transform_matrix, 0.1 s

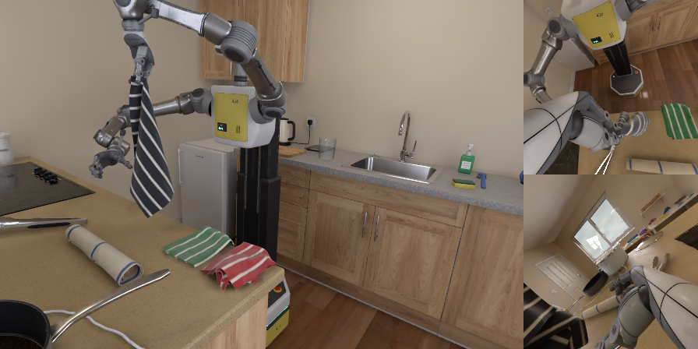R 664 -78 1081, 8 97 -21, 100 -8 0, 91, tips 10 -3 134, 25 104 136, 7 104 135, -12 105 132. L 651 100 1393, 43 25 -87, 75 43 50, 0, tips 17 -44 135, 27 -54 136, 7 -55 136, -11 -52 132. Base. Camera 1222 1023 1400, -77 -58 -28, -61 79 4
right matrix: 0.015 0.996 0.082 0.664 0.206 -0.084 0.975 -0.078 0.978 0.002 -0.206 1.081; gripper: 0.091; thumb: 0.010 -0.003 0.134; index: 0.025 0.104 0.136; middle: 0.007 0.104 0.135; ring: -0.012 0.105 0.132
left matrix: -0.502 0.749 0.432 0.651 0.865 0.433 0.255 0.100 0.004 0.501 -0.865 1.393; gripper: 0.000; thumb: 0.017 -0.044 0.135; index: 0.027 -0.054 0.136; middle: 0.007 -0.055 0.136; ring: -0.011 -0.052 0.132
base: 0.000 0.000 0.000

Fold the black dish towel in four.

right matrix: 0.015 0.996 0.082 0.664 0.206 -0.084 0.975 -0.078 0.978 0.002 -0.207 1.088; index: 0.025 0.103 0.136
left matrix: -0.502 0.750 0.432 0.652 0.865 0.432 0.255 0.100 0.004 0.501 -0.865 1.400; thumb: 0.019 -0.063 0.128; index: 0.023 -0.044 0.131; middle: 0.006 -0.050 0.134
